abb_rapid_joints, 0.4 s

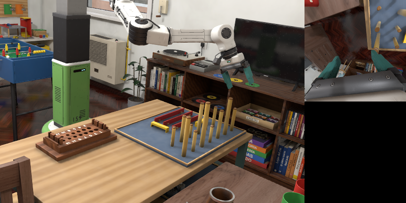R joints 36 73 -88 93 57 -69 -32, 999 87 278, 43 19 -88, -90 3 -43, 94. Torso joints 541. Base. Camera 1621 -1225 658, -61 72 -33, 74 66 8
MoveAbsJ [35.7,72.8,-88.1,93.0,57.2,-69.1,-31.7], vmax, fine, tool0;
g_MoveTo 94.0;
Set_torso [541.3];
Set_base [0.0,0.0,0.0];

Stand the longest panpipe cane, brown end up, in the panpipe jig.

MoveAbsJ [38.3,78.6,-88.6,85.8,71.6,-80.3,-42.5], vmax, fine, tool0;
